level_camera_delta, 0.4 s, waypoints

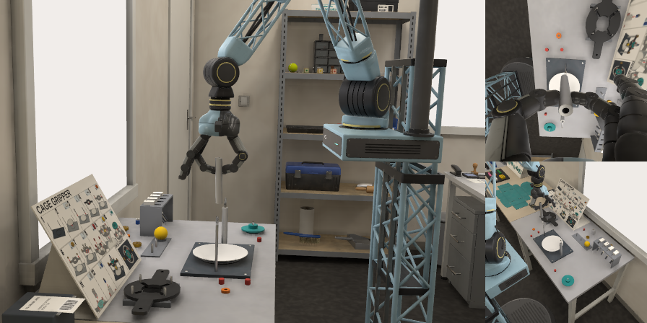R -60 275 1546, -1 100 -1, -100 -1 5, 13, tips 0 -21 157, 30 95 176, 0 15 160, -30 95 176. Base. Camera 574, 0 15 99, 100 -3 0

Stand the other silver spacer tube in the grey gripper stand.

R498647502497500503487t500512494i500500500m500478487r500500500 B500500500
